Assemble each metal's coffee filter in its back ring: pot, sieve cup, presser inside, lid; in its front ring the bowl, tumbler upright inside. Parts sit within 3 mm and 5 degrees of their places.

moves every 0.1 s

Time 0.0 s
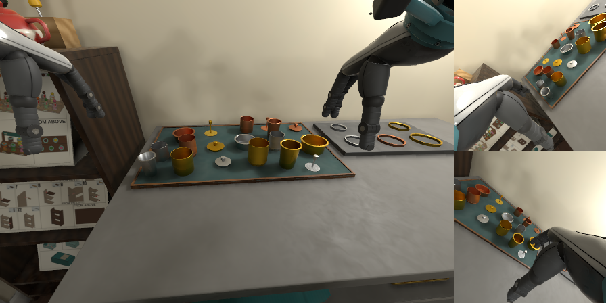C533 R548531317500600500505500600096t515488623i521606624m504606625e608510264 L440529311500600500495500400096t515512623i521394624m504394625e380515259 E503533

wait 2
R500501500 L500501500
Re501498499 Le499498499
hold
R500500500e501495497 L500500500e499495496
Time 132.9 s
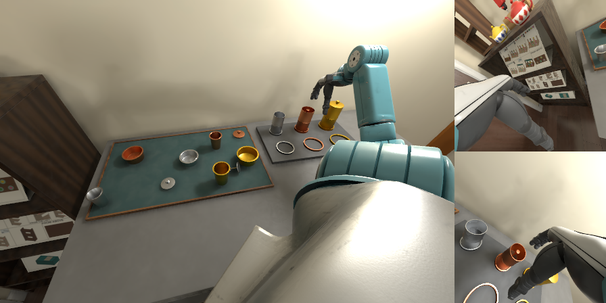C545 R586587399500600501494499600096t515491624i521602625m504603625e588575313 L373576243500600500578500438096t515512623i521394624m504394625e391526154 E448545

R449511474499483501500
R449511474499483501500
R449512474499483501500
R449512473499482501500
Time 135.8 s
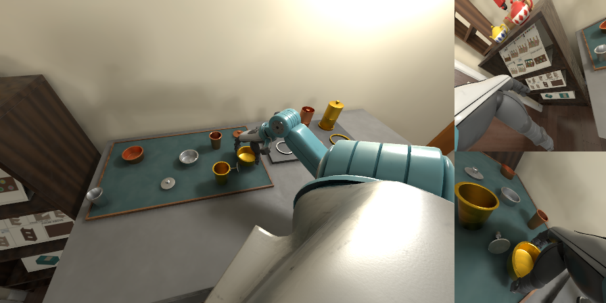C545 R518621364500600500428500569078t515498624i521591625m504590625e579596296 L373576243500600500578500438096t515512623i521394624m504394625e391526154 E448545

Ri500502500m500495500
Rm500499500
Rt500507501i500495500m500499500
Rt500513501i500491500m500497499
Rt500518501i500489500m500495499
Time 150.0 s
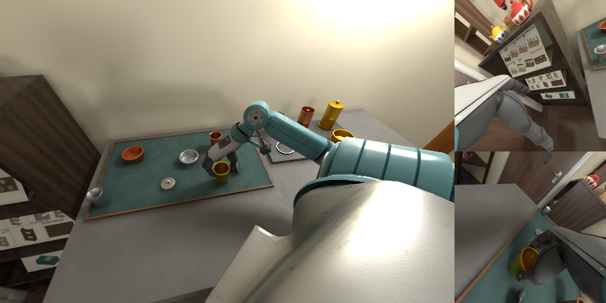C545 R494613338500600500402500480042t515517624i521574625m504575625e578584315 L373576243500600500578500438096t515512623i521394624m504394625e391526154 E448545

R500499500t501517497i499489498m500493498
R500496500
R500493500
R500488500m501494499
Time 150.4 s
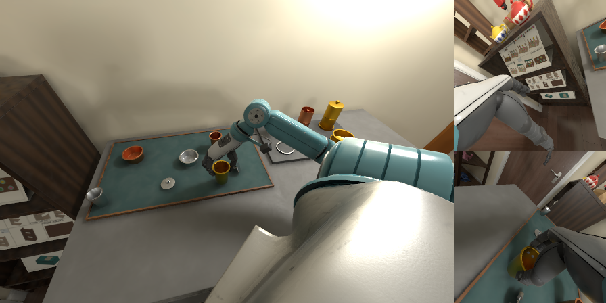C545 R494611338500600500402500480042t515517624i521574625m503574625e578583316 L373576243500600500578500438096t515512623i521394624m504394625e391526154 E448545

R500484500
R500483500
R500486500
R500492500
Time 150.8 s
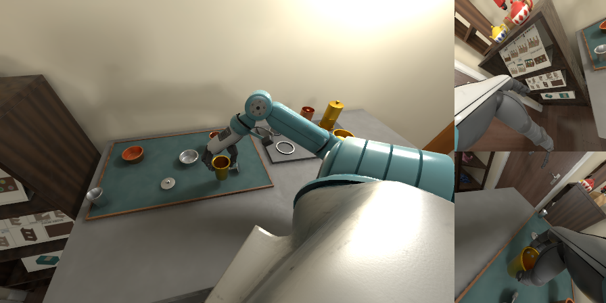C545 R494605338500600500402500480042t515517624i521574625m504574625e578581318 L373576243500600500578500438096t515512623i521394624m504394625e391526154 E448545

hold
hold
hold
R501492501500502499500
R504484502500504499500e500498503
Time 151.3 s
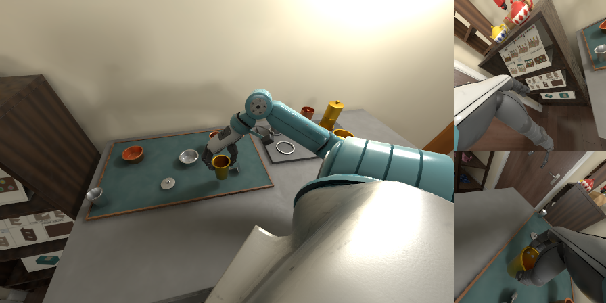C545 R494604338500600500402500481042t515517624i521574625m504574625e578580319 L373576243500600500578500438096t515512623i521394624m504394625e391526154 E448545

R513477505500508500500
R523476509500512500500
R535482514500516500500
R542490517500518500500
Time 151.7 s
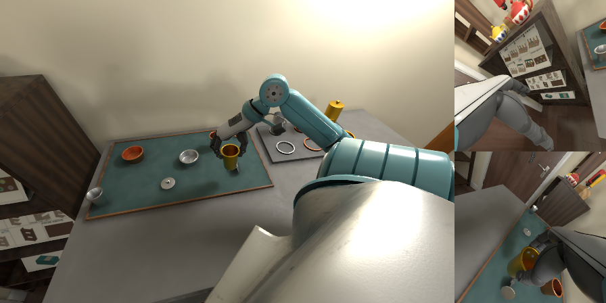C545 R503594342500600500400500497042t515517624i521574625m504574625e582580315 L374576243500600500578500438096t515512623i521394624m504394625e391526154 E448545

R545496518499519500500
R545499518500519499500
R543501517500520499500
R541501517500520499500
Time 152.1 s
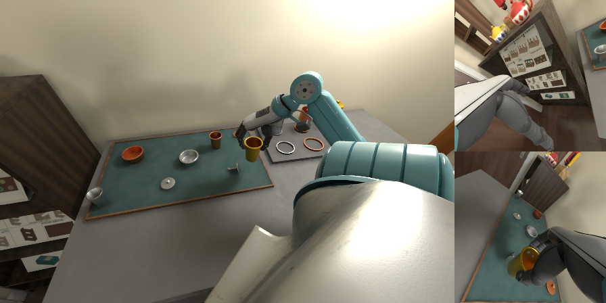C545 R521593349499600500403499524042t515517624i521574625m504574625e587585304 L373576243500600500578500438096t515512623i521394624m504394625e391526154 E448545

R540501517500519499500
R540501516500519499500
R539501515500520499500
R538501515500520499500
